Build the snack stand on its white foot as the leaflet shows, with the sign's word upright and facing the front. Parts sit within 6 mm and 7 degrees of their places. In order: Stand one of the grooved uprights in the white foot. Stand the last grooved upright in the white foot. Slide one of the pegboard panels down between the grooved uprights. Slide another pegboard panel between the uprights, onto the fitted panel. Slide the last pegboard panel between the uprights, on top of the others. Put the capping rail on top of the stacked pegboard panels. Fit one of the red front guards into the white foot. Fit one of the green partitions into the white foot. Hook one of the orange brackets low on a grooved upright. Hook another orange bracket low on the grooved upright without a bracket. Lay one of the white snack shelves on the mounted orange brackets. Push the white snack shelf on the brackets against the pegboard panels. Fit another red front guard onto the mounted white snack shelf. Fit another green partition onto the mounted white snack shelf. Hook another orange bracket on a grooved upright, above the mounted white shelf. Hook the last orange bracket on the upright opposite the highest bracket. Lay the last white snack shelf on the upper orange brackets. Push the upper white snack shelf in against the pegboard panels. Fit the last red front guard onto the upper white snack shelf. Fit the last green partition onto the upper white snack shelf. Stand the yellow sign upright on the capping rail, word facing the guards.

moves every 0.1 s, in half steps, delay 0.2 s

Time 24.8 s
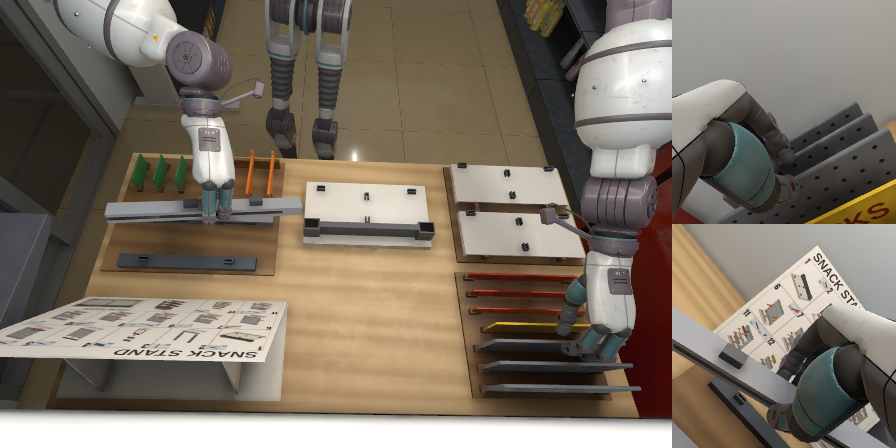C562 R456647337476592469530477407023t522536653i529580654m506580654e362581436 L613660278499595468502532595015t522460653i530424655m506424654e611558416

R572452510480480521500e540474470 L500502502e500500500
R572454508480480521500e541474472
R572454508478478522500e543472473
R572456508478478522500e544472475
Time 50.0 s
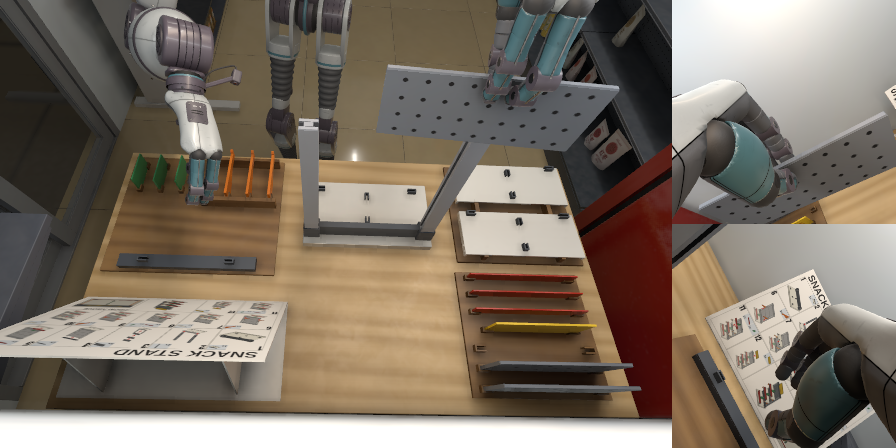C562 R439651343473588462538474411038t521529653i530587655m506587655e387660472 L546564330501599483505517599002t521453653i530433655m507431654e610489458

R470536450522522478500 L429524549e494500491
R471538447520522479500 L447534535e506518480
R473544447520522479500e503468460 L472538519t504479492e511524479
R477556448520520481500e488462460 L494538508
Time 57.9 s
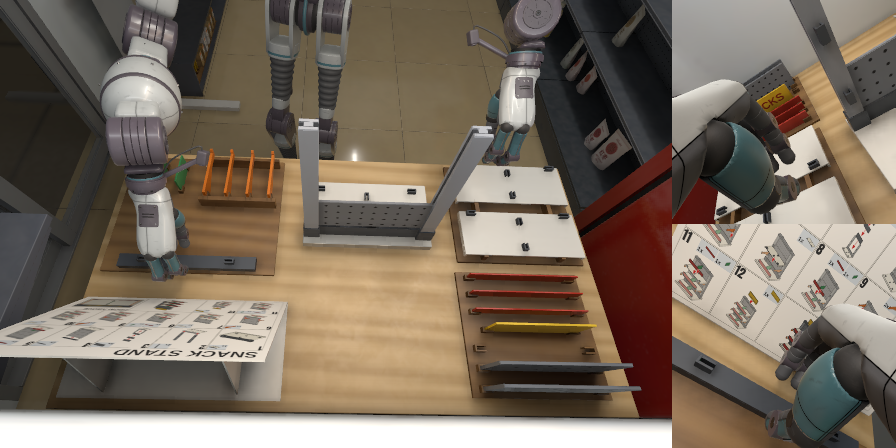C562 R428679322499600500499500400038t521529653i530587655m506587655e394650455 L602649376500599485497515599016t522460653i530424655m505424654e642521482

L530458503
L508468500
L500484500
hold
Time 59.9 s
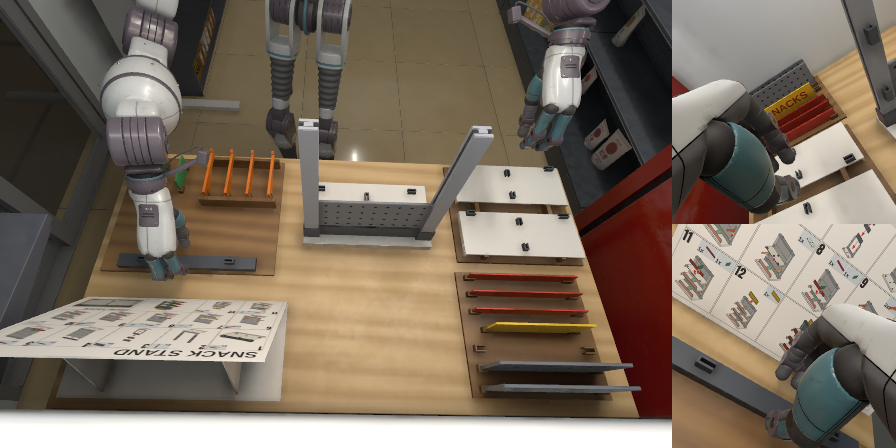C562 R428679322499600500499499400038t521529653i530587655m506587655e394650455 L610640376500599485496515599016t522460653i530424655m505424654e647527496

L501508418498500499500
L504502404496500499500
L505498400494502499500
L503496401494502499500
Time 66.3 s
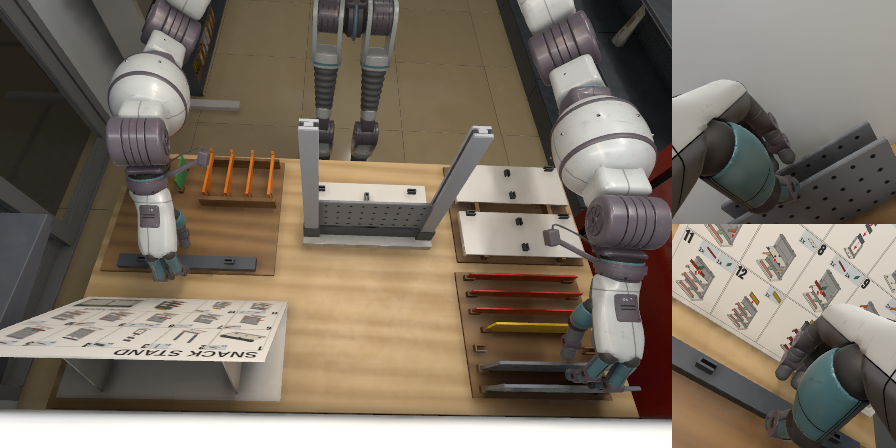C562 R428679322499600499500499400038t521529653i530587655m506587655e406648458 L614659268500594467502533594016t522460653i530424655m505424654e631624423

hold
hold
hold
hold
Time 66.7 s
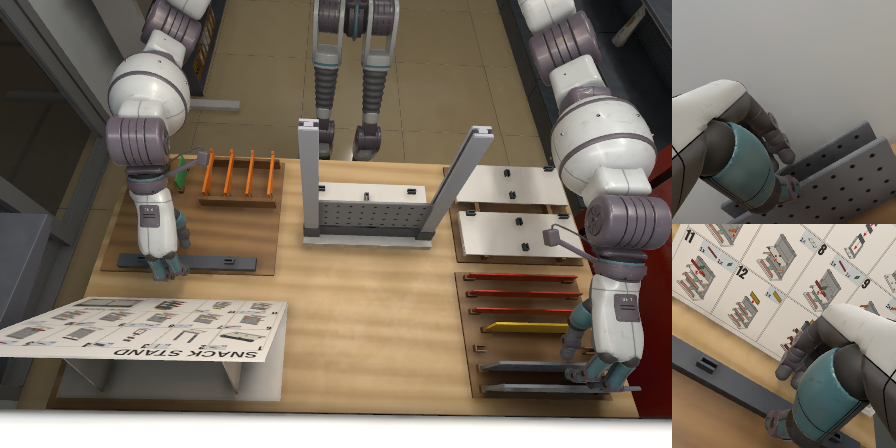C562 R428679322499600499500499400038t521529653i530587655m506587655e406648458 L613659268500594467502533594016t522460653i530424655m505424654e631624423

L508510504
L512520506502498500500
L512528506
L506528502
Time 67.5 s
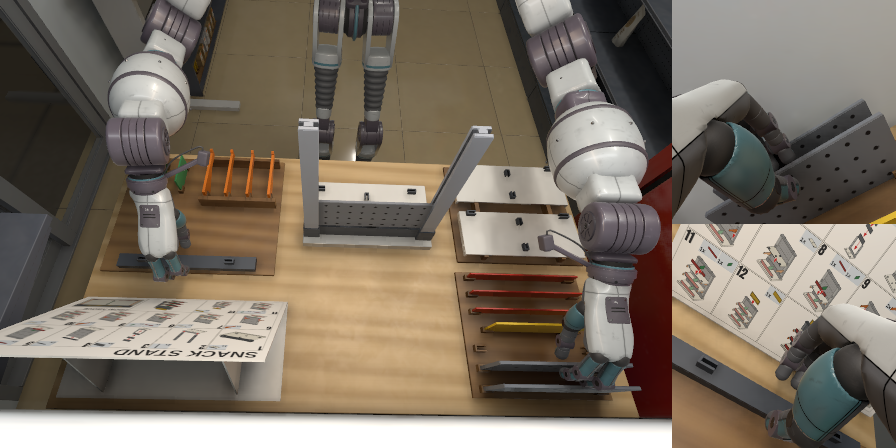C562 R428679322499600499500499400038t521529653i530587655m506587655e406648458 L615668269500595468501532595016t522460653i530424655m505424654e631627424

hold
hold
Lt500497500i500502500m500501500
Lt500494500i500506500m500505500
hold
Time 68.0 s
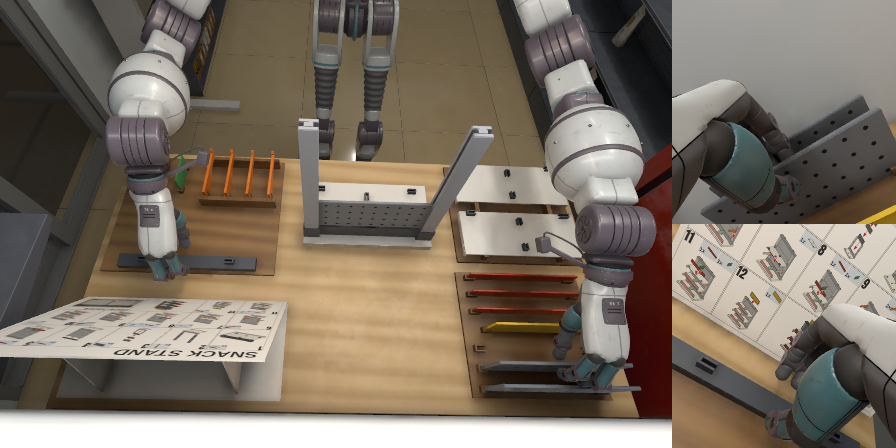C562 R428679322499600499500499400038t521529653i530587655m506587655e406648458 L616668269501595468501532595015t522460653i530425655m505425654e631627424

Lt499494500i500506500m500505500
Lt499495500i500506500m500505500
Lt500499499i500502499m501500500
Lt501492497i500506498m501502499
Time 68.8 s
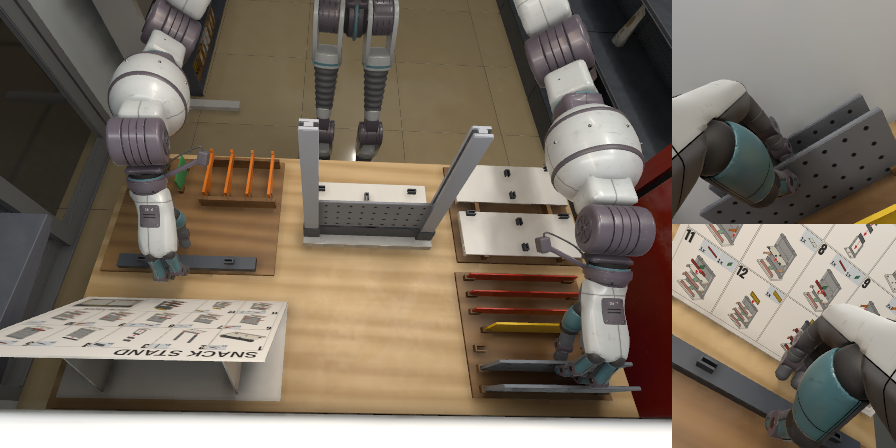C562 R428679322499600499500499400038t521529653i530587655m506587655e406648458 L616668269501595468501532595002t522454653i530432655m506431654e631627424

L494440506
L486428516
L476416528
L467406537
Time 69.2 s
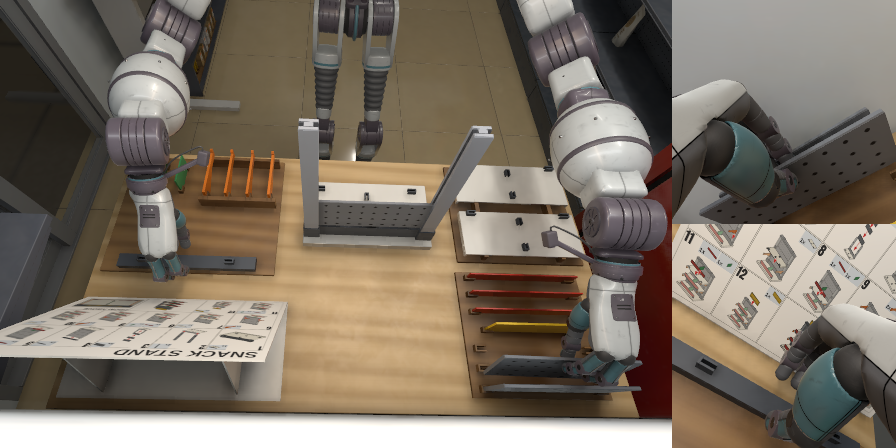C562 R428679322499600499500499400038t521529653i530587655m506587655e406648458 L614657270501595468501532595002t521454653i530433654m506431654e634625425

L459404543502500500500e528484508
L457408545504500500500
L455408545506502500500
L453408543506502500500
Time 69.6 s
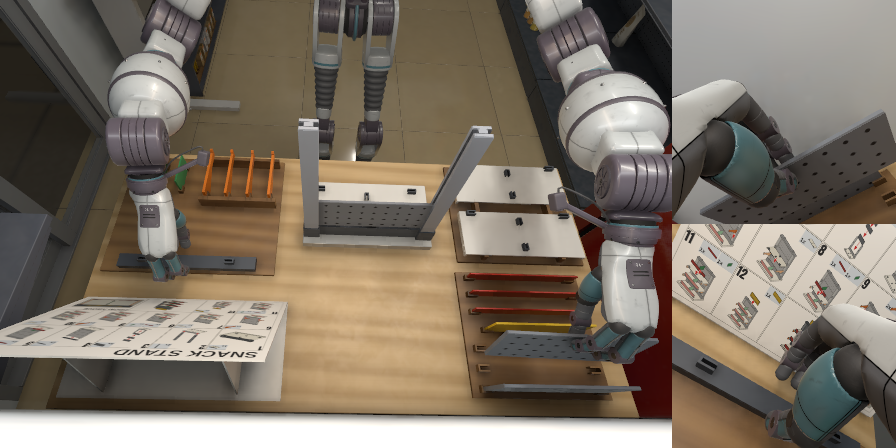C562 R428679322499600499500499400038t521529653i530587655m506587655e406648458 L607639278501595468501532595002t521454653i530433654m506431654e639623427

L453406543506502500500
L451410545506502500500
L451408545506500500500
L449410545506500500500
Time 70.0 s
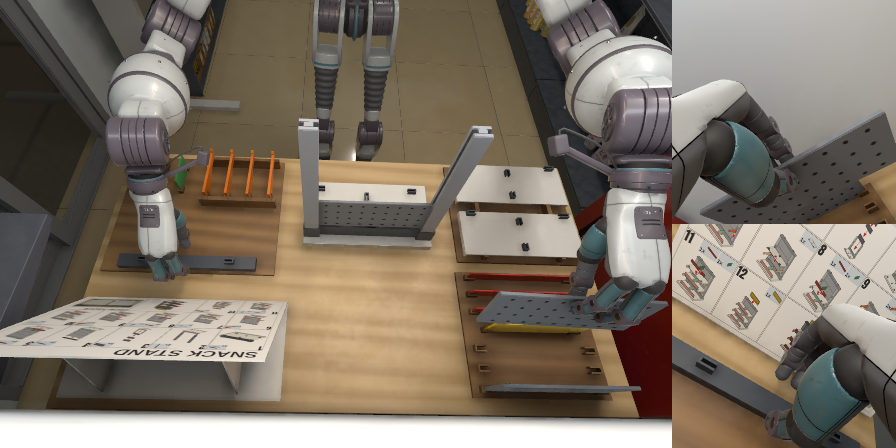C562 R428679322499600499500499400038t521529653i530587655m506587655e406648458 L597620287501596471502529596002t521454653i530433654m506431654e640618425

L445410543506502500500e492460474
L445412545508502500500
L443414547
L441416547506500500500
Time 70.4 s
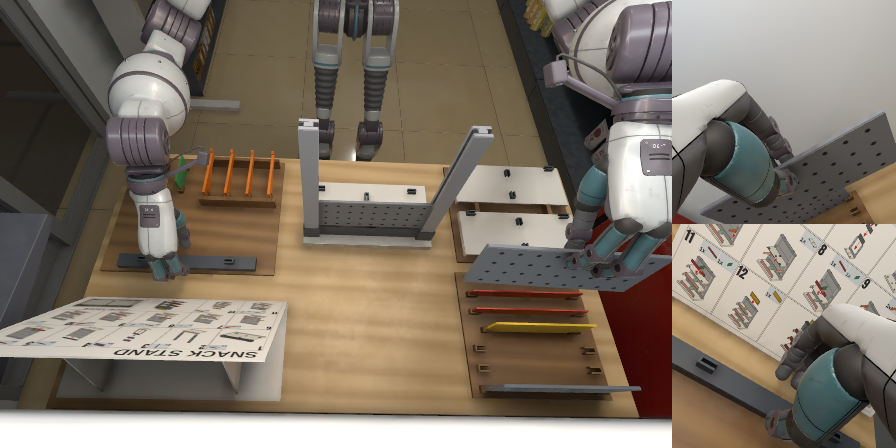C562 R428679322499600499500499400038t521529653i530587655m506587655e406648458 L586601297501597474503526596002t521454653i530433654m506431654e639611420

L439420549508500498500
L437418549508502498500
L433424551506502500500
L431430555506500500500t503479493i500512496
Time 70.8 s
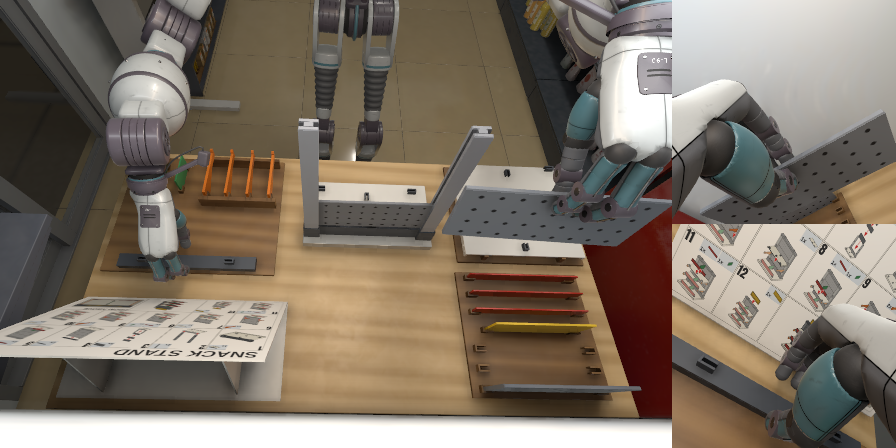C562 R428679322499600499500499400038t521529653i530587655m506587655e406648458 L571582309502598478503522598002t521454653i530433654m506431654e633604414

L427436557506500500500
L423442559506502500500
L419454563e458466473
L417466567504500498500e460468477
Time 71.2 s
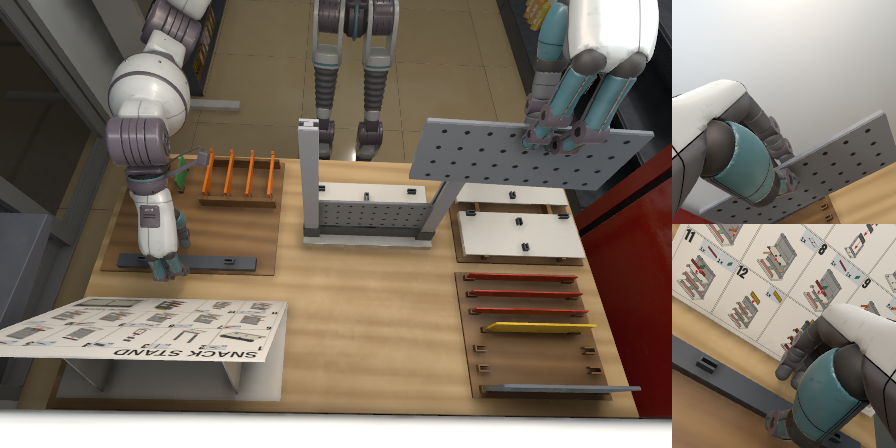C562 R428679322499600499500499400038t521529653i530587655m506587655e406648458 L558569320501598481503519598002t522453653i531432655m506431654e624596407

L417482569504500498500e478458482
L419498567504502500500e502444490
L433522557e518450498
L451536545e522462502
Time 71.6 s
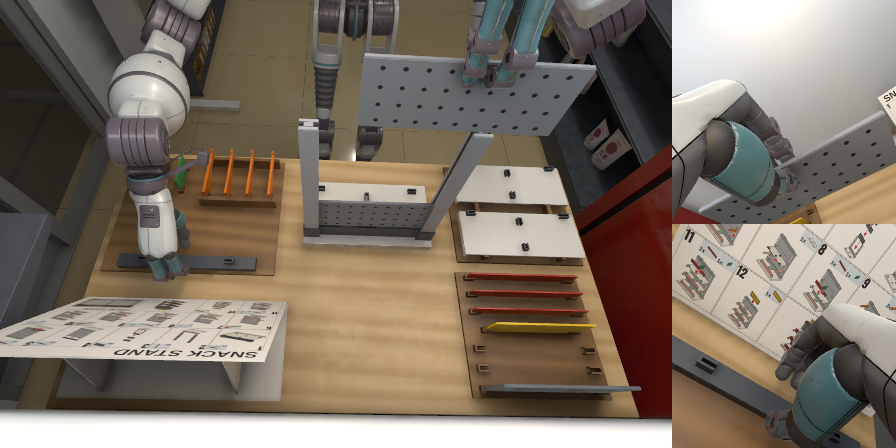C562 R428679322499600499500499400038t521529653i530587655m506587655e406648458 L538564336502599483504517598002t522453653i531432655m506431654e620588404

L472542524e526476506
L488538510e520494506
L498522502502500502500
hold
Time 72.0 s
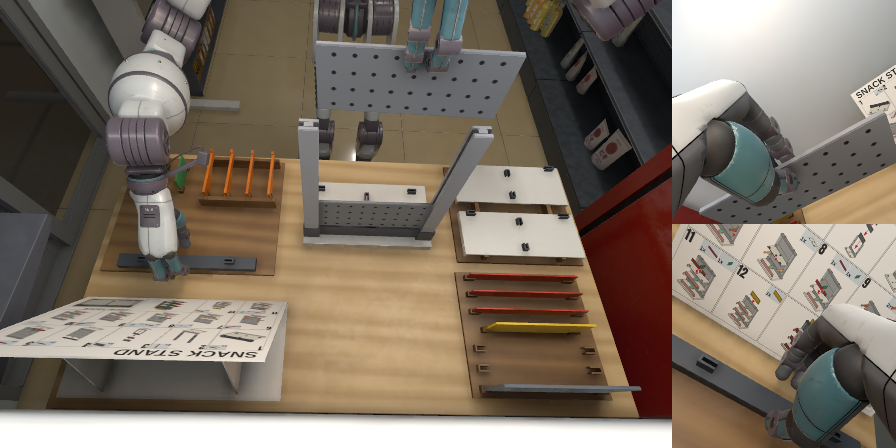C562 R428679322499600499500499400038t521529653i530587655m506587655e406648458 L531571342502599483504517599002t522453653i531432655m506431654e625582405

hold
hold
hold
L500504498502498502500
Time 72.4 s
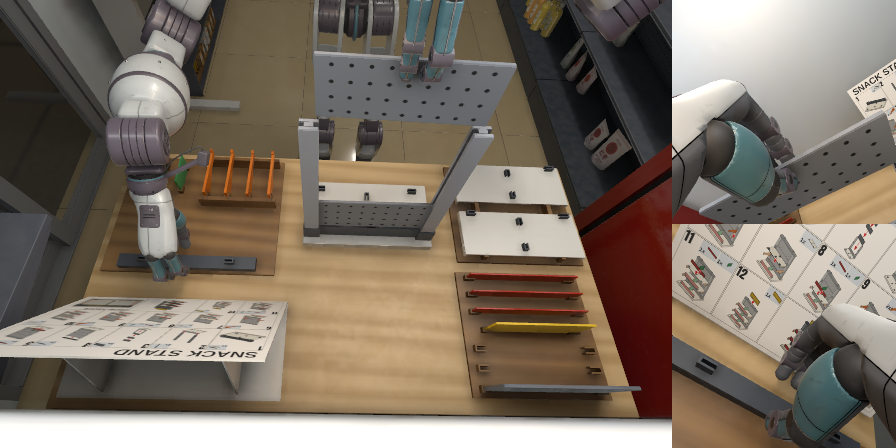C562 R428679322499600499500499400038t521529653i530587655m506587655e406648458 L531573342502599484504516599002t522453653i531432655m506431654e625583405

L500508496504494502500e502494502
L500510494504492502500e504488502
L500508496502494502500e508486502
L500512498502496502500e510490502
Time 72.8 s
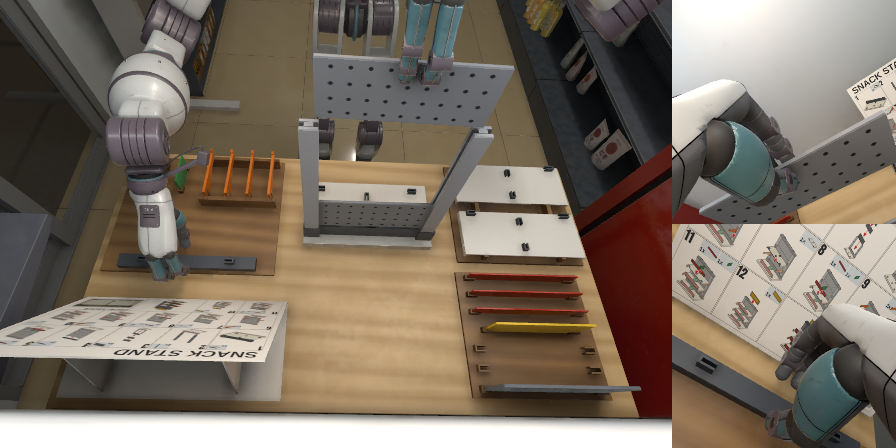C562 R428679322499600499500499400038t521529653i530587655m506587655e406648458 L531575342501599486501514599002t522453653i531432655m506431654e625582405

L500508500502498502500t504479492m500505498e508494502
L500504500
L500510500
L500512500
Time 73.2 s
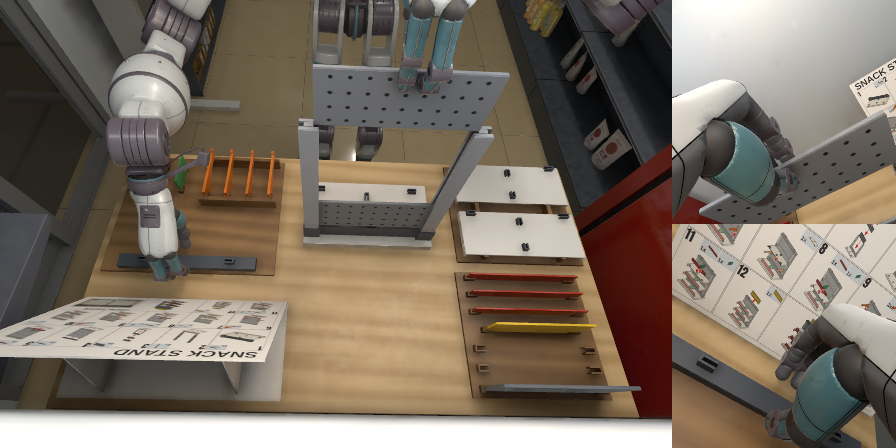C562 R428678322499600499500499400038t521529653i530587655m506587655e406648458 L531577341500599487498513599002t522453653i531432655m506431654e627580405

L500508500
L500506500
hold
hold
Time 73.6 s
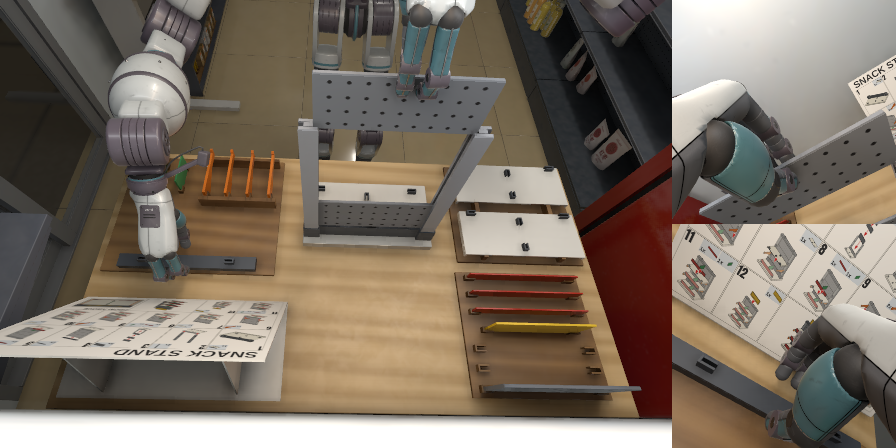C562 R428679322499600499500499400038t521529653i530587655m506587655e406648458 L531579341500599488498512599001t522453653i531432655m506431654e627582406

hold
L500518500
L500540500
L502564500
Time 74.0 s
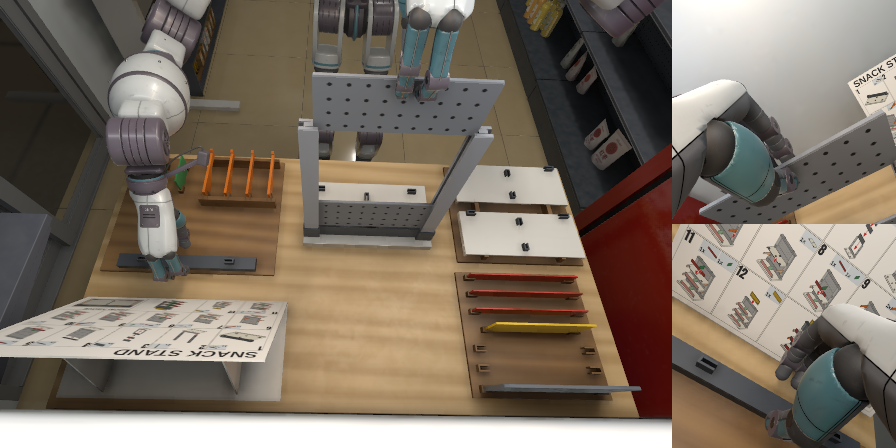C562 R428679322499600499500499400038t521529653i530587655m506587655e406648458 L531580341500599487498513599001t522453653i531432655m506431654e627583406

L502576500
L500586500e518544518
L498586500498500500500e518542518
L500584502e516544520
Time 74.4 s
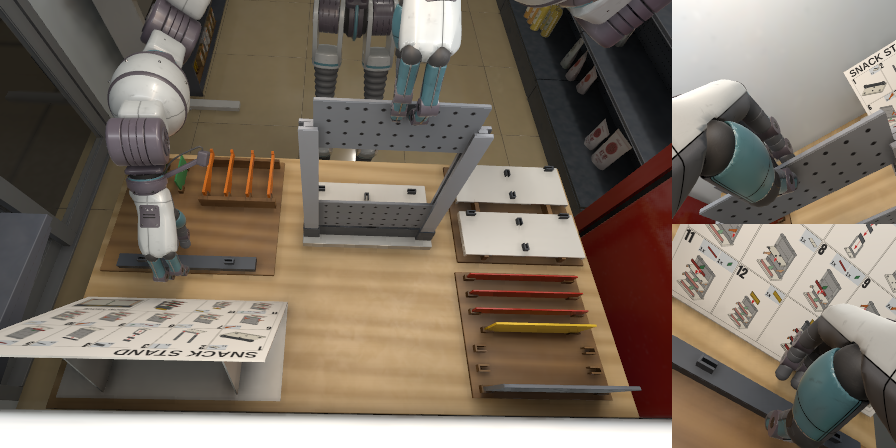C562 R428679322499600499500499400038t521529653i530587655m506587655e406648458 L531594341500599488498512599001t522453653i531432655m506431654e630592409

L500588502e512548520
L500588500e512546520
L500586500e510542520
L500572500e508536518
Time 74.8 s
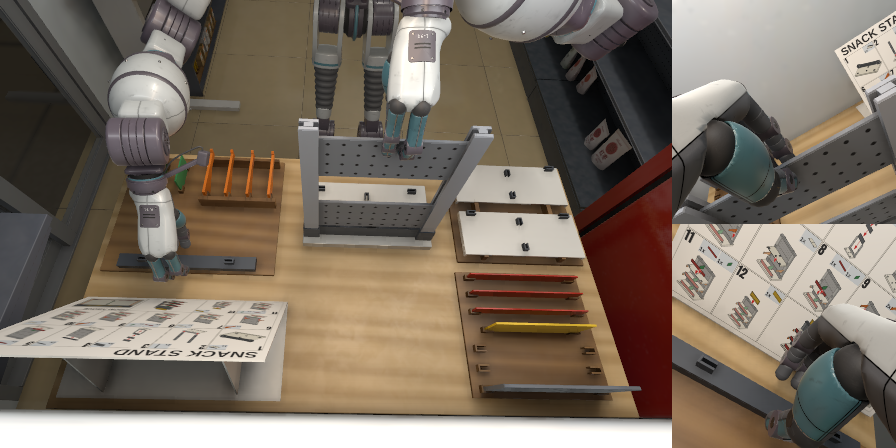C562 R428679322499600499500499400038t521529653i530587655m506587655e406648458 L531613341500599487498513599001t522453653i531432655m506431654e633602413

L500556500e506528516
L500542502e506520512
L498528502
L500512500
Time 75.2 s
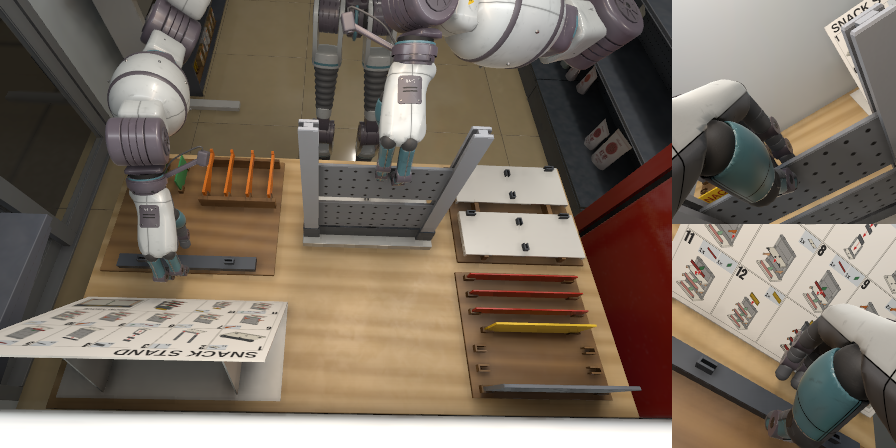C562 R428679322499600499500499400038t521529653i530587655m506587655e406648458 L531629341500599487498513599001t522453653i531432655m506431654e634608416

hold
hold
hold
Lt502489497i499506498m500503499
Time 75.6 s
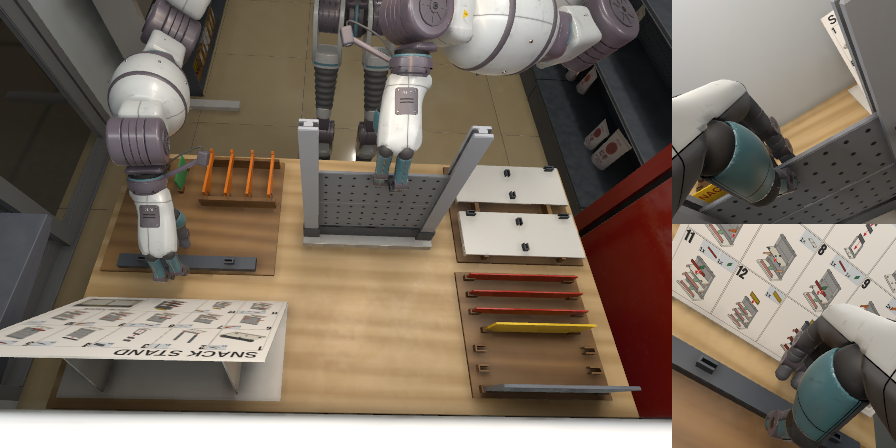C562 R428679322499600499500499400038t521529653i530587655m506587655e406648458 L531631341500599487498513599002t522453653i531432655m506431654e634609417

Lt500501500i500501500m500501500
L500498500i500499500m500499500
L500496500
Lt500500499i500499500m500498500
L500494500i500499500
L500482500t500504500i500495500m500495500
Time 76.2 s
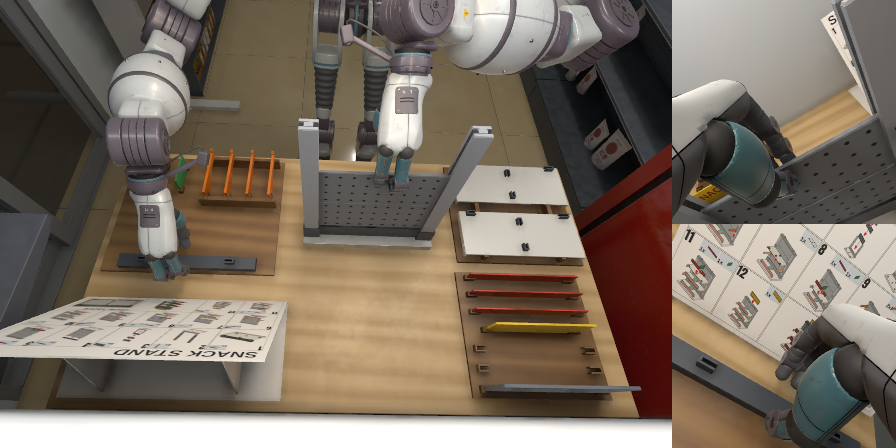C562 R428679322499600499500499400038t521529653i530587655m506587655e406648458 L531630341500599487498513599006t522456654i531430655m506429654e634609416

L500466500t500505500i500493499m500495500
L500456500t500504500i499495499
L504452496t500501500m500499500
L520446480
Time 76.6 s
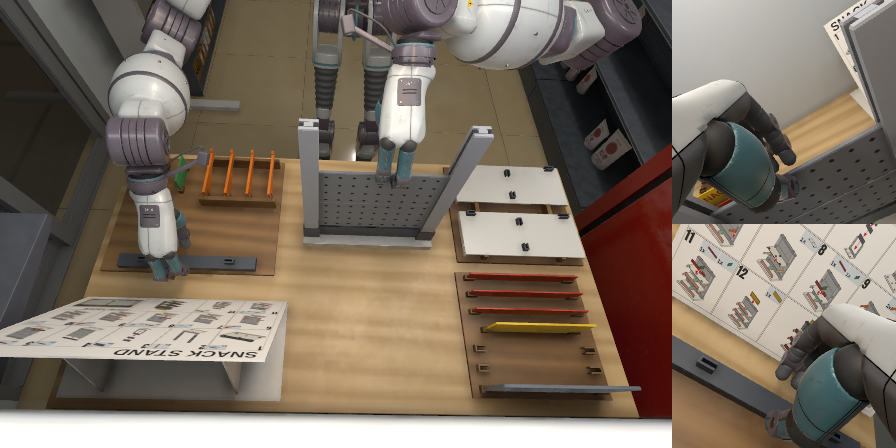C562 R428679322499600499500499400038t521529653i530587655m506587655e406648458 L531624341500599487498513599015t522460653i530425654m506424654e634606415

L539444461498500500500e520462498
L557450447
L567462437496502500500
L573478431494502500500
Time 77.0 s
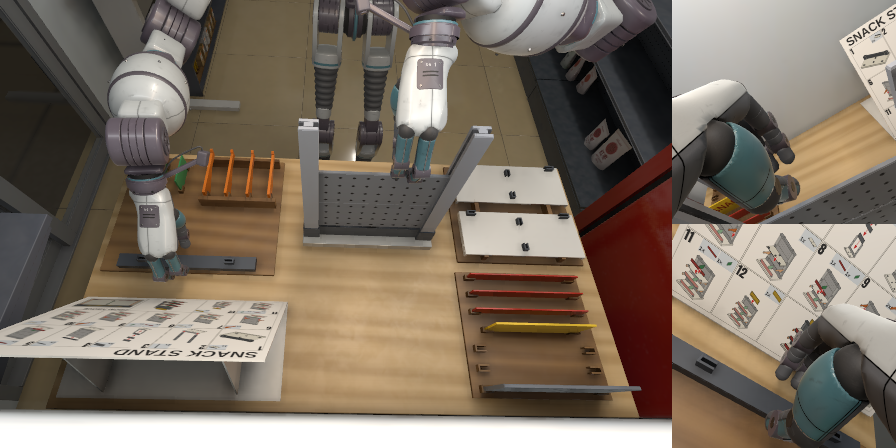C562 R428679322499600499500499400038t521529653i530587655m506587655e406648458 L540612332500599486498514599015t522460653i530424654m506424654e637599414

L575492429492500500500
L577504429492500500500e536494521
L575514429490500500500
L575522431490500500500
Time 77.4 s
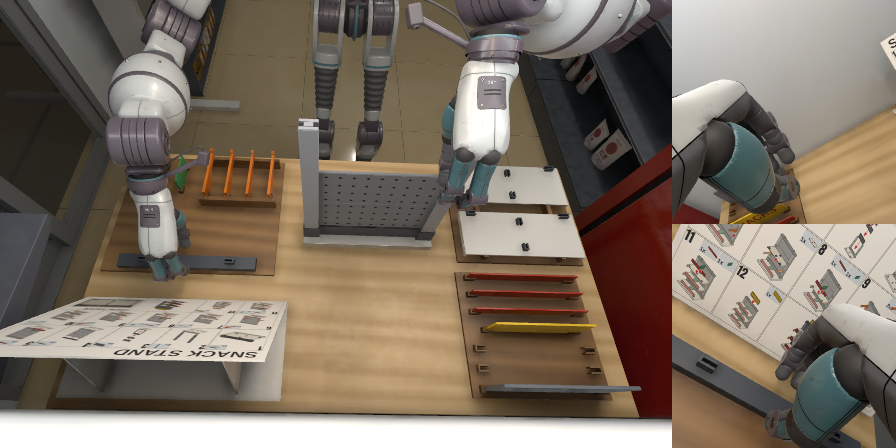C562 R428679322499600499500499400038t521529653i530587655m506587655e406648458 L555610319500598482499518598015t522460653i530424654m506424654e644597418

L573530433490502500500
L573536433488502500500
L571540433488500500500e520512520
L569544435488500500500
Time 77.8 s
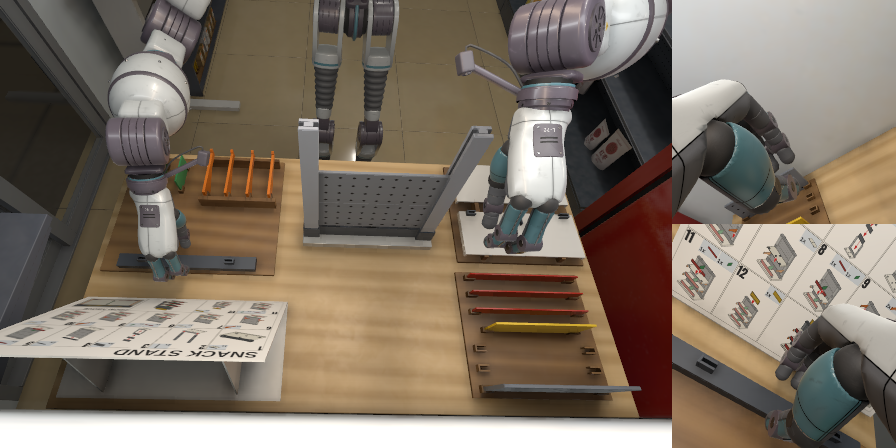C562 R428679322499600499500499400038t521529653i530587655m506587655e406648458 L571616304500597475500525597015t522460653i530424654m506424654e649599422

L569546435488500500500
L569550435490500500500
L567552435490500500500
L565554437490502500500
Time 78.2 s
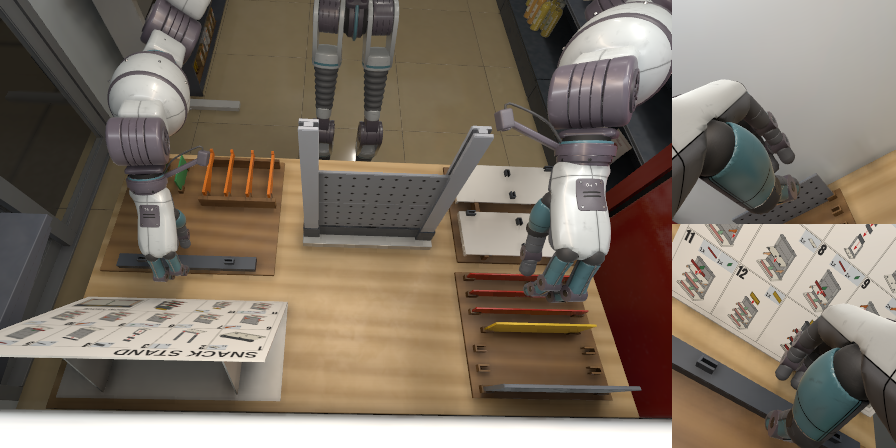C562 R428679322499600499500499400038t521529653i530587655m506587655e406648458 L588626287500595468501532595015t522460653i530424654m506424654e650602424

L563556437490502500500e492514498
L561558437490500500500e486512494
L559562437490500500500e478514488
L557566439492500500500
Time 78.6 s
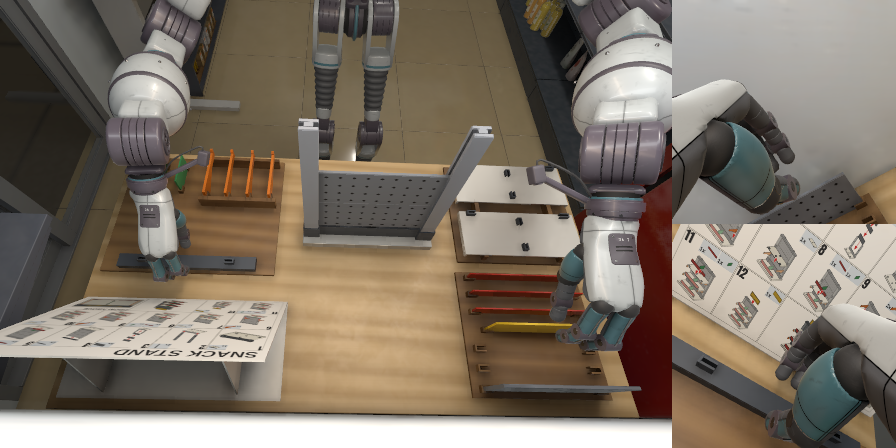C562 R428679322499600499500499400038t521529653i530587655m506587655e406648458 L600636275500593464501536593015t522460653i530424654m506424654e648604424

L555570441494500500500
L545572449
L535570459
L520562478
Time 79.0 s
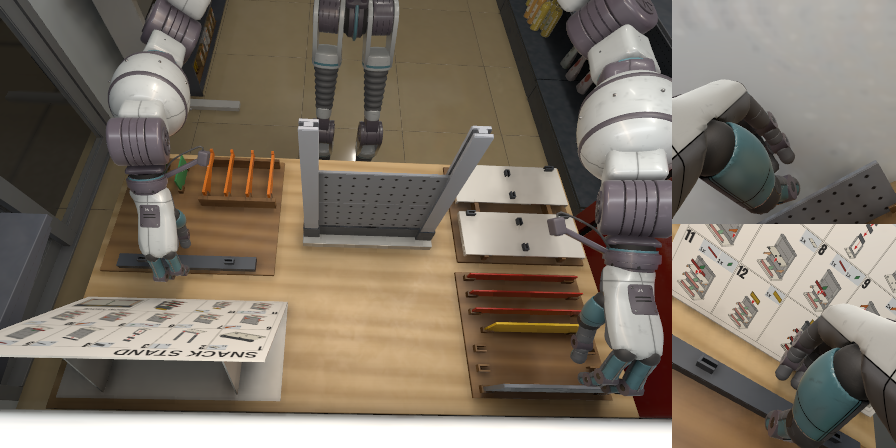C562 R428679322499600499500499400038t521529653i530587655m506587655e406648458 L612650263500592460502540592015t522460653i530424654m506424654e640607419

L506548492
L498528498
L498510500
hold
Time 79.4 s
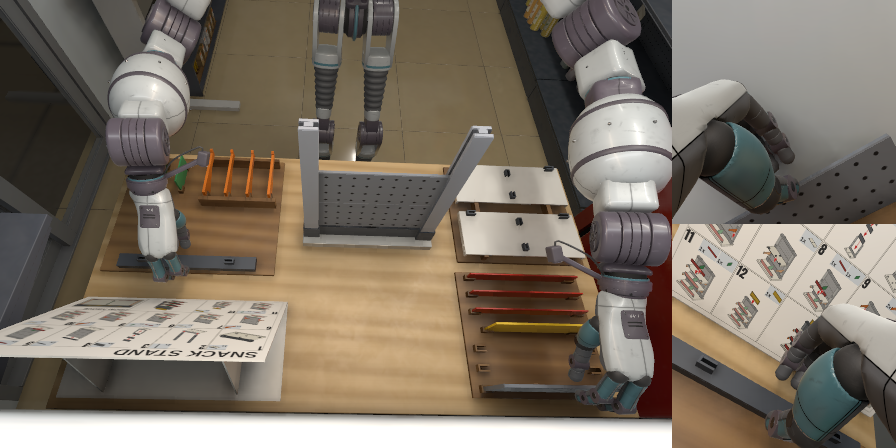C562 R428679322499600499500499400038t521529653i530587655m506587655e406648458 L615660260500592460502540592015t522460653i530424654m506424654e635609417

hold
hold
hold
L502510500
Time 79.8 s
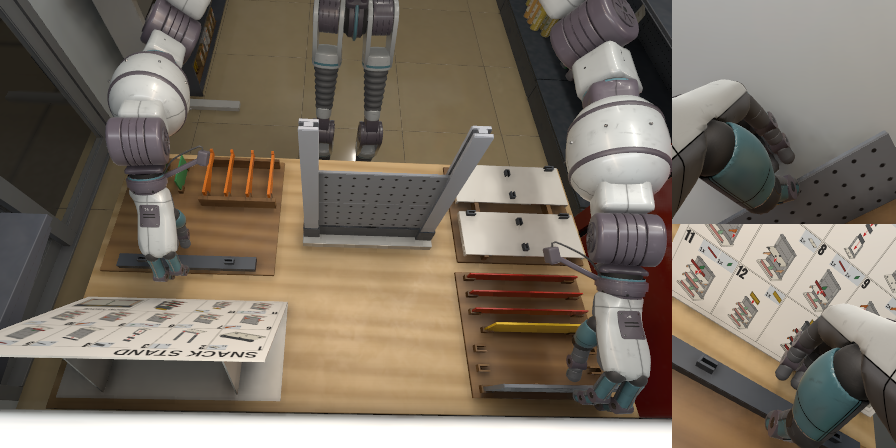C562 R428679322499600499500499400038t521529653i530587655m506587655e406648458 L615660260500592460502540592015t522460653i530424654m506424654e635610417

L504520500
L502528500
L502528500
L500526500
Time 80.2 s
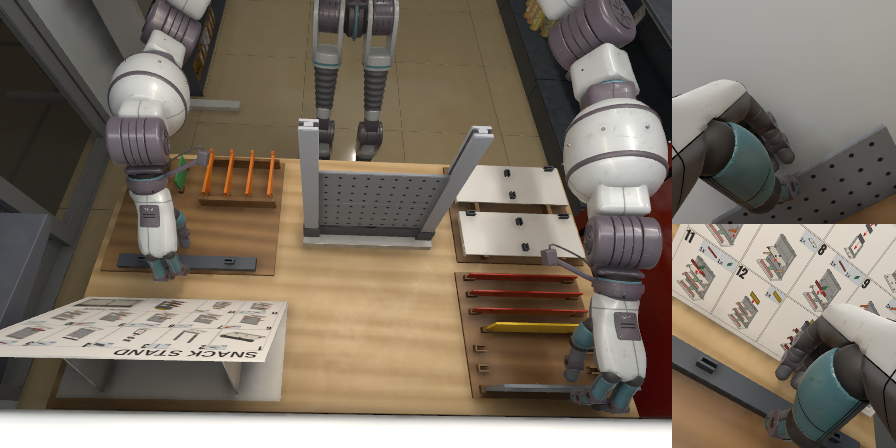C562 R428679322499600499500499400038t521529653i530587655m506587655e406648458 L615665260500592460502540592015t522460653i530424654m506424654e634611417

L500522500
L500512500
hold
hold
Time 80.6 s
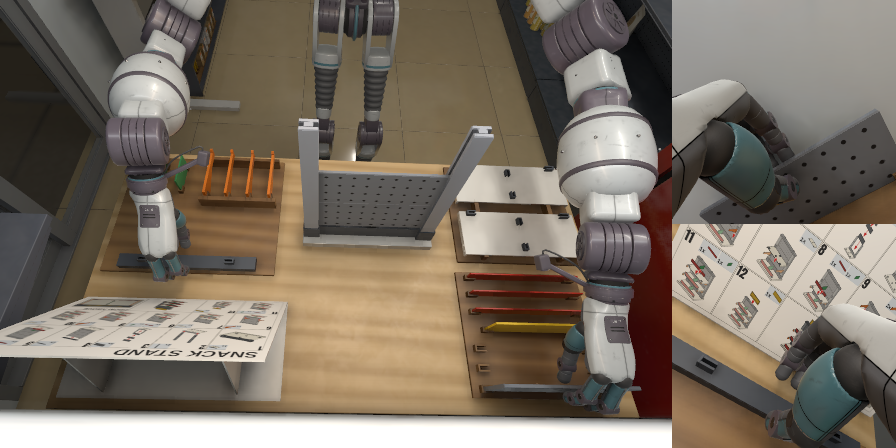C562 R428679322499600499500499400038t521529653i530587655m506587655e406648458 L616668260500592460502540591015t522460653i530424654m506424654e632612417

hold
Lt500498500m500502500
Lt500495500i500503500m500505500
Lt500495500
L500500500t500495500i500504500m500505500
Lt499495500i500504500m500505500
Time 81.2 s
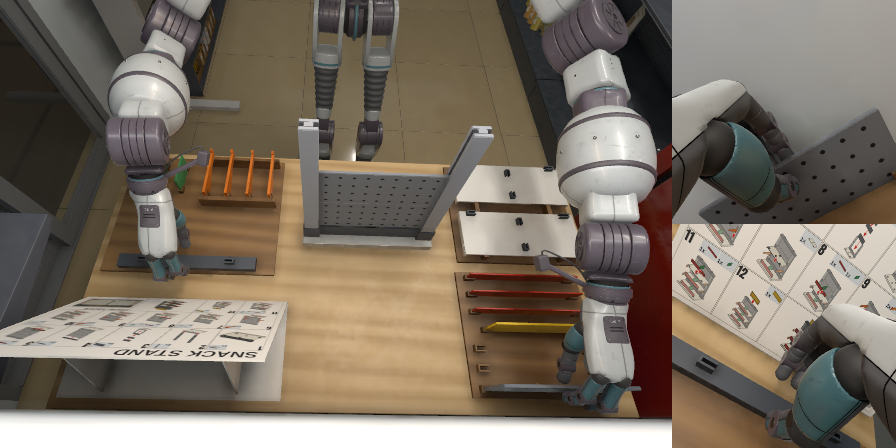C562 R428679322499600499500499400038t521529653i530587655m506587655e406648458 L616668260500591460502540591009t522456653i530426654m506428654e632612417

Lt499500500m501500500
Lm500499499
Lt501491497i500503499m500504498
Lt502483494i500507497m500507497
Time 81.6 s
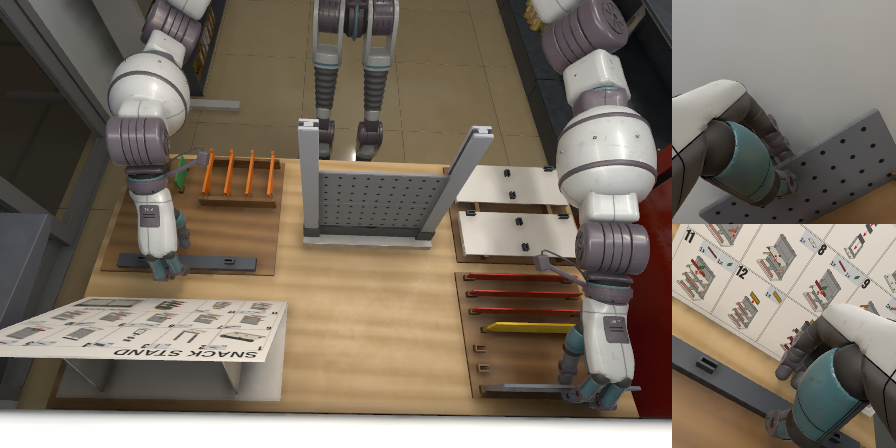C562 R428679322499600499500499400038t521529653i530587655m506587655e406648458 L615668260500592460502540591007t521456654i530429655m506429655e632612417

Lt502478492i500511495m501509497
L500496500
L500482500e508490500
L500462500e516484502
L496444506e524482508
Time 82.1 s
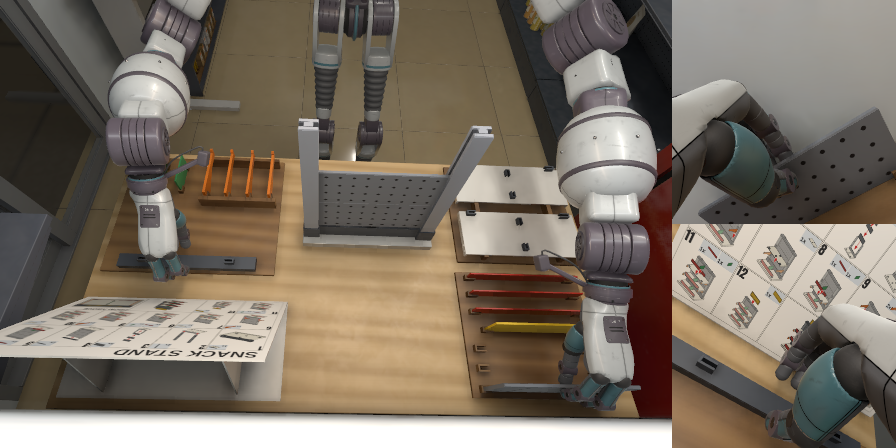C562 R428679322499600499500499400038t521529653i530587655m506587655e406648458 L616667260500592460502540592003t522453653i530430654m506430655e633612417

L490434516e532484513
L478422530e544486521
L469416543e550486525
L461416549500500500500e546486525
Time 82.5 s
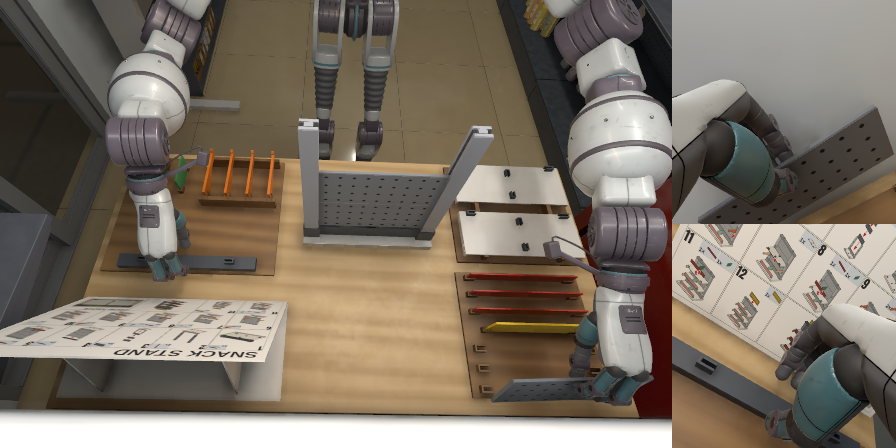C562 R428679322499600499500499400038t521529653i530587655m506587655e406648458 L613653263500591460502540591001t522453653i530431653m506432654e640608420

L457412549e540482521
L455414549500500500500e534480517
L455418551e528480514
L453416549e522478510
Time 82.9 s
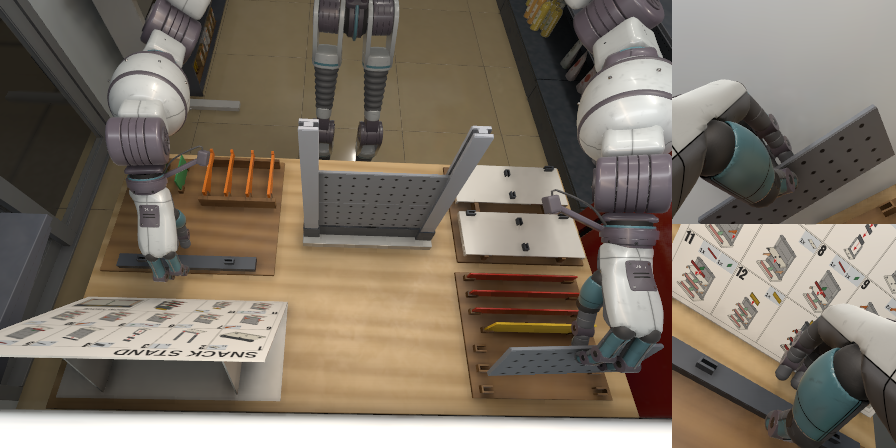C562 R428679322499600499500499400038t521529653i530587655m506587655e406648458 L604635273501591459501541591001t522453653i530431653m506432654e649605425

L453414549e518474504
L451418549
L451418549
L451414547504502500500
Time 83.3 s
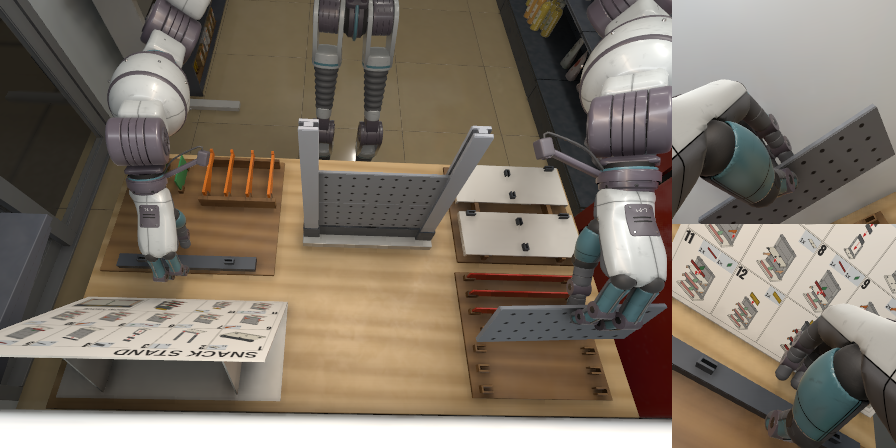C562 R428679322499600499500499400038t521529653i530587655m506587655e406648458 L594618284501591459501541591001t522453653i530431653m506432654e653601426

L449418549506502500500
L447418547508500500500e494462482
L447418547508500500500e490456478
L445420547510502500500
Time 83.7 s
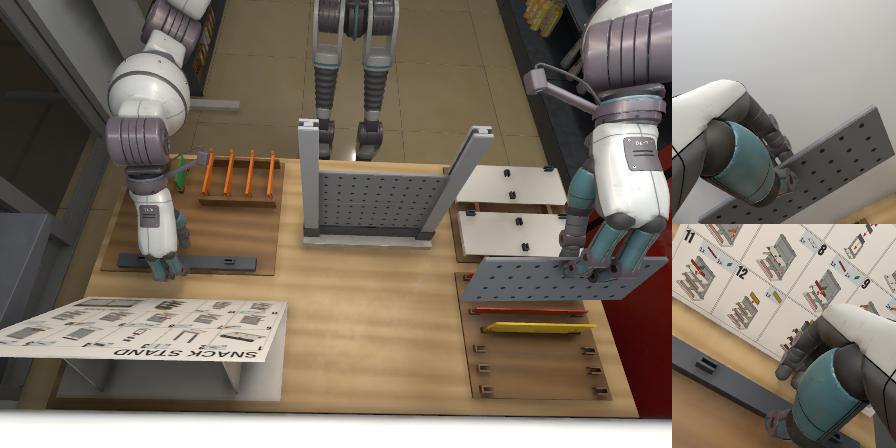C562 R428679322499600499500499400038t521529653i530587655m506587655e406648458 L583600294500592461501539592001t522453653i530431653m506432654e653595424

L443422549512502498500
L441424549512502498500
L437426551512502500500
L437430553512500500500
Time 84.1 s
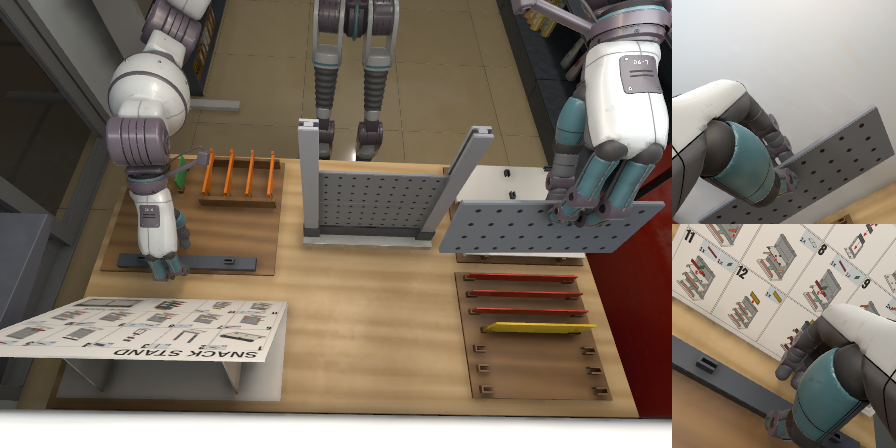C562 R428679322499600499500499400038t521529653i530587655m506587655e406648458 L569582306501595468502532595001t522453653i530431653m506432654e649586419

L433434555512500498500e463452469
L431440557512502498500e461452469
L429446561512502498500e458458471
L427458563512500500500e454466471
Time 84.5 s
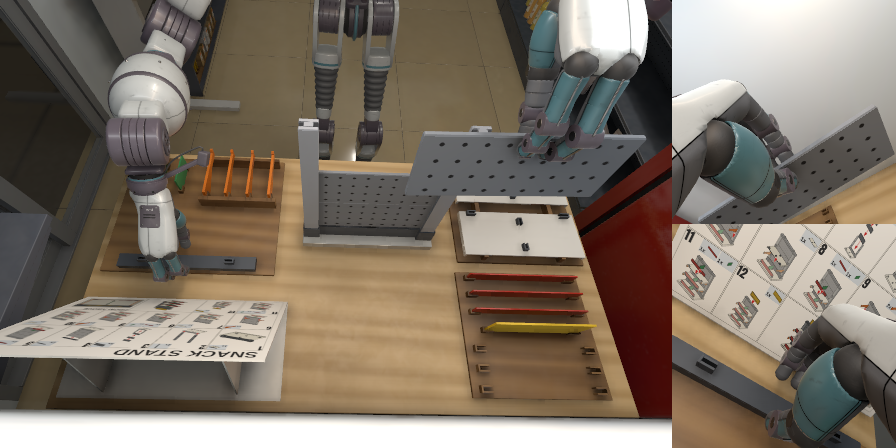C562 R428679322499600499500499400038t521529653i530587655m506587655e406648458 L557570317501597475503525597001t522453653i530431653m506432654e642577413

L423468565510500500500e454472473
L421490569510502498500e454484475
L425508567508502498500e458496479
L439524557506500500500e468508487
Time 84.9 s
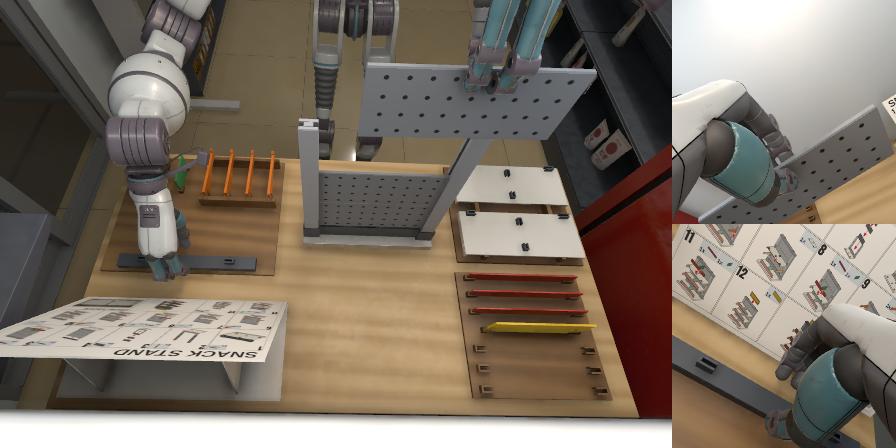C562 R428679322499600499500499400038t521529653i530587655m506587655e406648458 L541564332501598482503518598001t522453653i530431653m506432654e633572407

L455538545e480518492
L476540524e492520496
L492536510
L498520502
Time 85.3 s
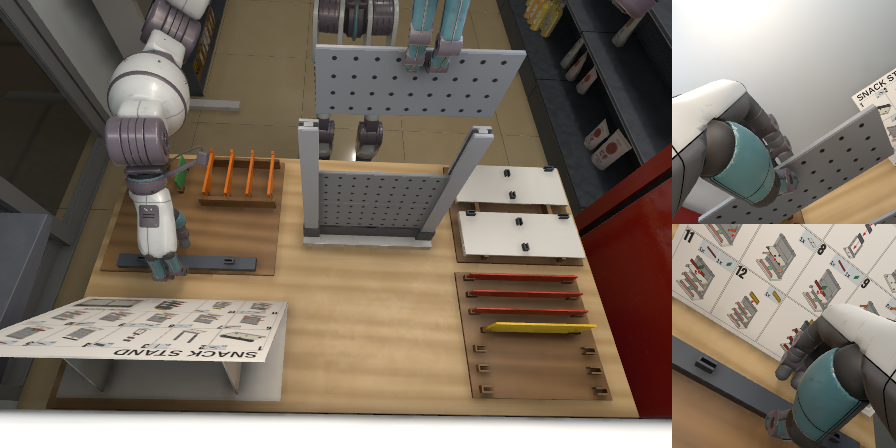C562 R428679322499600499500499400038t521529653i530587655m506587655e406648458 L530571341502599484503516599001t522453653i530431653m506432654e628575405

hold
hold
hold
hold
